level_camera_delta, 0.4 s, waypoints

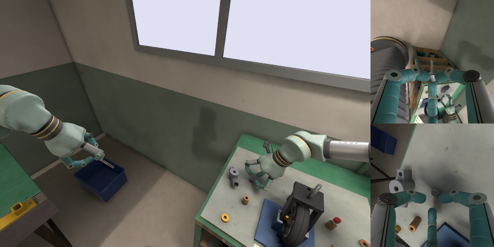R 285 567 390, -29 94 18, 79 34 -51, 28, tips 0 -22 133, 19 11 132, -19 11 133. L -285 385 340, 29 92 26, -23 -19 95, 12, tips 0 14 132, 13 -7 132, -12 -6 132. Base. Camera 615, 0 60 80, 100 0 0

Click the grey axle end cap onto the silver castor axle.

R500503500500500500501t500500500i500500500m500500500 L500500500500500500488t500487490i486510489m514511488 B500500500
